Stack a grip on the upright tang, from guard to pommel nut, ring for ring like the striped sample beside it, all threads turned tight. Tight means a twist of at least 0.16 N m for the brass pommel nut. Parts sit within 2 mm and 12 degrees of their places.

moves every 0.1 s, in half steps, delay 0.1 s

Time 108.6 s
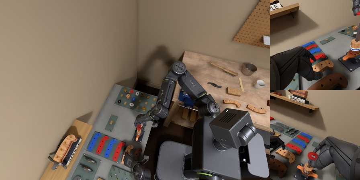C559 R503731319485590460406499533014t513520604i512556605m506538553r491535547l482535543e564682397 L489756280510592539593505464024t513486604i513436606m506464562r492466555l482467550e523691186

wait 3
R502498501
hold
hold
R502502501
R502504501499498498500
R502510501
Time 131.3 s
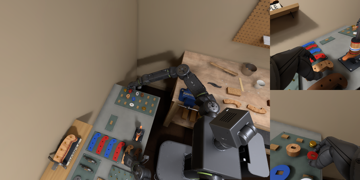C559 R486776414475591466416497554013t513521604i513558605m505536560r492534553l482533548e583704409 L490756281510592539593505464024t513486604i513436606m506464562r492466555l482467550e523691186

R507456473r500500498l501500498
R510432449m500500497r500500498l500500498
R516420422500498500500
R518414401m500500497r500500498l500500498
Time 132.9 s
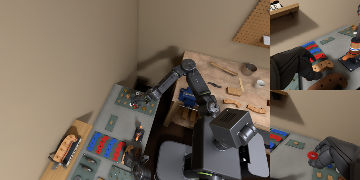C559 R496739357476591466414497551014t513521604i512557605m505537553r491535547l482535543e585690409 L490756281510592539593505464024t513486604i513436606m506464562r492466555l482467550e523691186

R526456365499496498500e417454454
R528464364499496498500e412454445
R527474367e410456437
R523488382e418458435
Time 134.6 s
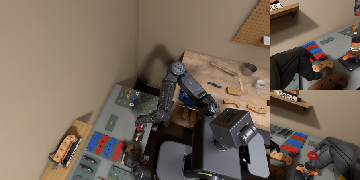C559 R503732319478591464412498547014t513521604i512557605m505537553r491535547l482535543e561677392 L490756280510592539593505464024t513486604i513436606m506464562r492466555l482467550e523691186

R502520499
R502524499
R504532499
R502540501
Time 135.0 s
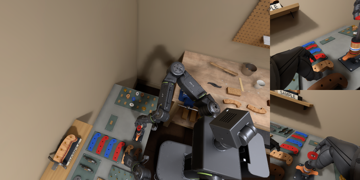C559 R503734319479591464411498546014t513521604i512557605m505537553r491535547l482535543e560679393 L490756280510592539593505464024t513486604i513436606m506464562r492466555l482467550e523691186

R504552501e487528498
R502562501e485534498
R502560499e484532496
R502550499t501511498i502489498r500501500
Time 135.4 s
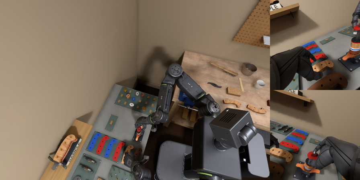C559 R503742319479591464411498546014t513521604i512557605m505537553r491535547l482535543e559683392 L490756280510592539593505464024t513486604i513436606m506464562r492466555l482467550e523691186

R504536499t500504499i501496499
R504526499t500499500i500501500r500499500
Rt500499500r500499500
Rt500498500i500502500
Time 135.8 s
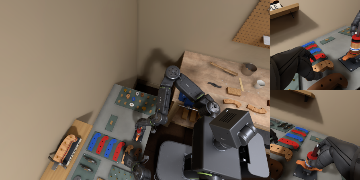C559 R503748319479591464411498546015t513520604i513559605m505537553r491536547l482535543e557687392 L490756280510592539593505464024t513486604i513436606m506464562r492466555l482467550e523691186

Rt500498500i500502500
Rt500496500i500503500
Rm500500501r500500501l500500501
Ri500502500m500499505l500499503
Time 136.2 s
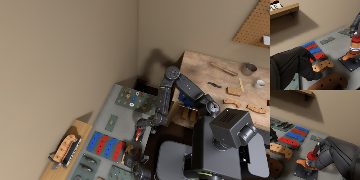C559 R503749319479591464411498546019t512518604i512561605m505537553r491535547l482535543e556688392 L489756280510592539593505464024t513486604i513436606m506464562r492466555l482467550e523691186

Rt500498500m500499506r500499505
Ri500501500m500499506r500499504l501498503
R502500501i500501500m500500505l501499503
R503500503r500500502
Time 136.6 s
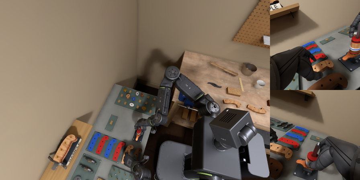C559 R503749319479591464411498546022t512515604i512563605m505536559r491534551l482533546e556688392 L490756280510592539593505464024t513486604i513436606m506464562r492466555l482467550e523691186

Rr500500502
Rl500500502
Rr500500502
hold
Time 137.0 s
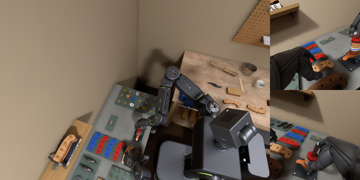C559 R503750319479591464411498546023t512515604i512564605m505536562r492534554l482533549e557688392 L490756280510592539593505464024t513486604i513436606m506464562r492466555l482467550e523691186

hold
R504494526r500500501
R506492555
R501494594498498501500e584500563
R493500623498494501500e604506569
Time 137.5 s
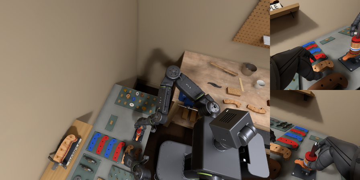C559 R503749322479591464411498546023t512515604i512564605m505536562r492534555l482533550e559688394 L489756280510592539593505464024t513486604i513436606m506464562r492466555l482467550e523691186

R482508641501494502500e612510569
R476516649501492502500e610516559
R470522649e590518542
R466526650501494502500
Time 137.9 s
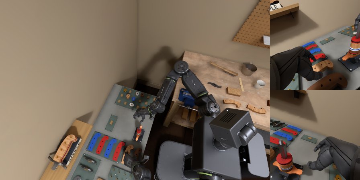C559 R501750341480591463410498543023t512515604i512564605m505536562r492534556l482533550e575689405 L490756281510592539593505464024t513486604i513436606m506464562r492466555l482467550e523691186

R463528649501494502500e559526524
R461530647501492502500e543526516
R458532646501492502500e526530511
R458536646501492502500
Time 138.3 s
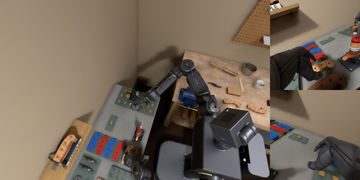C559 R495754364481591462408498540023t512515604i512564605m505536562r492534556l482533550e586692410 L490756281510592539593505464024t513486604i513436606m506464562r492466555l482467550e523691186

R456536645501494502500e496528501
R456534640501494504500
R462530624
R470526601
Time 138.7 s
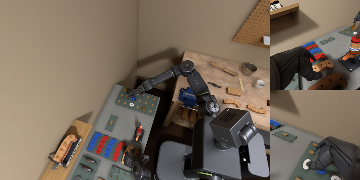C559 R488760386483590461407498536023t512515604i512564605m505536562r492534556l482533550e587696410 L490756281510592539593505464024t513486604i513436606m506464562r492466555l482467550e523691186

R480516565
R491510534502498501500
R497502511
hold
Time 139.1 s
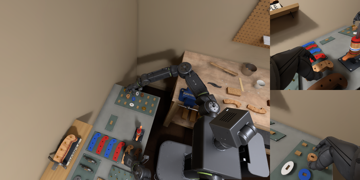C559 R484764399482590461406497535023t512515604i512564605m505536562r492534556l482533550e585700410 L490756281510592539593505464024t513486604i513436606m506464562r492466555l482467550e523691186

hold
hold
R493512498
R485526498500502500500
R483538499
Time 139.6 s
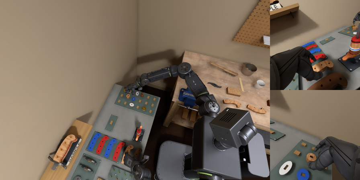C559 R484764399482590461406496534023t512515604i512564605m505536562r492534556l482533550e584700409 L490756281510592539593505464024t513486604i513436606m506464562r492466555l482467550e523691186

R485544500502502499500
R492536500
R498526501t500503500i500498500
R499514498t500505500i500495500
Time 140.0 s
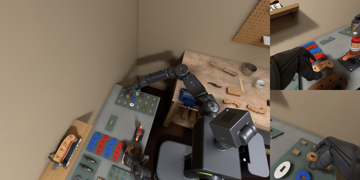C559 R481770399482591462406497535023t512515604i512564605m505536562r492534556l482533550e580703408 L489756281510592539593505464024t513486604i513436606m506464562r492466555l482467550e523691186

R501506496
Rt500504500i500495500
Rt500504500i500495500
Ri500495500
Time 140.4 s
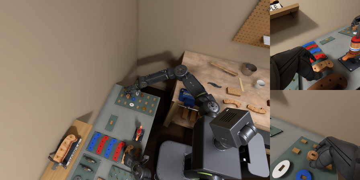C559 R481772399482591462406496535016t512519604i513560605m505536562r492534556l482533550e579704408 L490756281510592539593505464024t513486604i513436606m506464562r492466555l482467550e523691186

Ri500497499
Rt501508498i502492498m500500498r500500498l500500499
Rt501514496i502487496m500500497l501500498
Rt501514496i502486496r500500497
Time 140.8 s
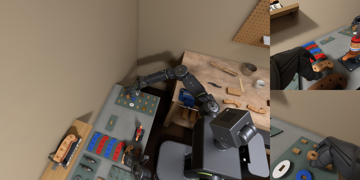C559 R481772399482591462406496535014t513520604i513558605m505536561r492534555l482533549e579704408 L490756281510592539593505464024t513486604i513436606m506464562r492466555l482467550e523691186

Rt501514496i501485496m500500497l501501498
Ri502485496m500500497r500500498l501500498
Rr500500498
Rm500500497r500500498l500500498
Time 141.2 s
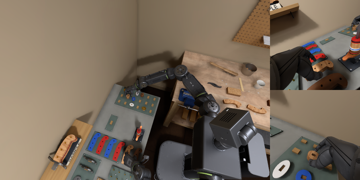C559 R481772399482591462406496535013t513521604i513557605m506537557r492534552l483533547e579704408 L490756281510592539593505464024t513486604i513436606m506464562r492466555l482467550e523691186

R501496498
Rm500500498r500500498l500500498
hold
R503498497m500501498r500501498l500501498
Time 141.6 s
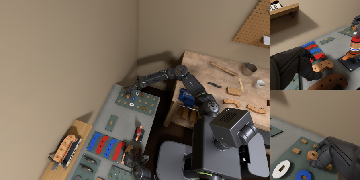C559 R481772399482591462406496535013t513521604i513557605m506537555r492533550l482533545e579704408 L490756281510592539593505464024t513486604i513436606m506464562r492466555l482467550e523691186

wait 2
R501498498
R503488489r500501499l500501499
R508466472e502472501 Le499502502
R516444449
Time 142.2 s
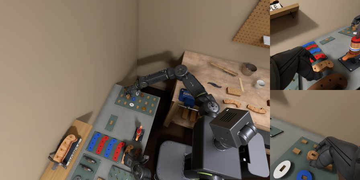C559 R481772398482591462406496535014t513521604i513557605m506538553r492535548l482535543e579704408 L490756281510592539593505464024t513486604i513436606m506464562r492466555l482467550e523691186

R524422420e526456509
R530412397r499501499
R534408383
R536408376
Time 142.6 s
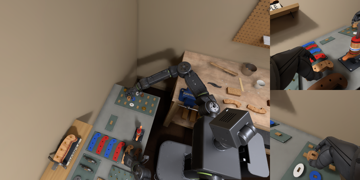C559 R484761387482591462406496535014t513521604i513557605m506538553r491536547l482535543e583697409 L490756281510592539593505464024t513486604i513436606m506464562r492466555l482467550e523691186

R537410372499500498500
R536414370
R538416368
R539418365e475462487
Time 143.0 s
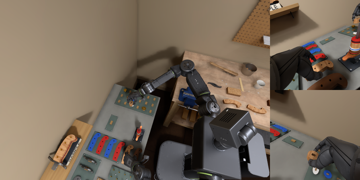C559 R489748368483591462407497536014t513521604i513557605m506538553r491536547l482535542e586693409 L490756281510592539593505464024t513486604i513436606m506464562r492466555l482467550e523691186

R539422365
R538424363
R540430363
R540434361
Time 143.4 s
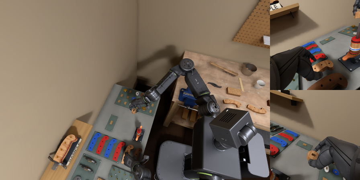C559 R495736348483591462407497536014t513521604i513557605m506538553r491536547l482535542e581688407 L490756281510592539593505464024t513486604i513436606m506464562r492466555l482467550e523691186

R541442358e426446449
R539458367e425450445
R535480385499500498500e430460446
R527496417
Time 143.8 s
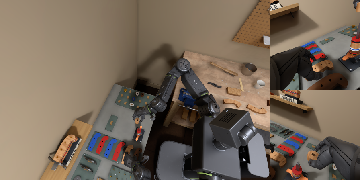C559 R501727327483591462407497536014t513521604i513557605m506538553r491536547l482535542e571680401 L490756280510592539593505464024t513486604i513436606m506464562r492466555l482467550e523691186

R517502451
hold
hold
hold
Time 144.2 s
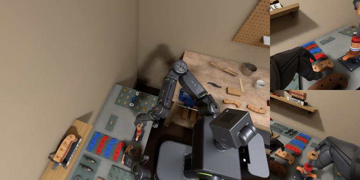C559 R503728319483591462407498536014t513521604i513557605m506538553r491536547l482535542e564677395 L489756280510592539593505464024t513486604i513436606m506464562r492466555l482467550e523691186

Rt502514497
hold
hold
hold
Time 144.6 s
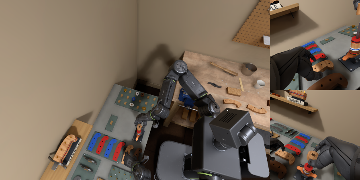C559 R503728318484591462407498536014t513521604i513557605m506538553r491536547l482535542e564677395 L490756280510592539593505464024t513486604i513436606m506464562r492466555l482467550e523691186

R502500501
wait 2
R501502502500498500500
R501506504
R501512504
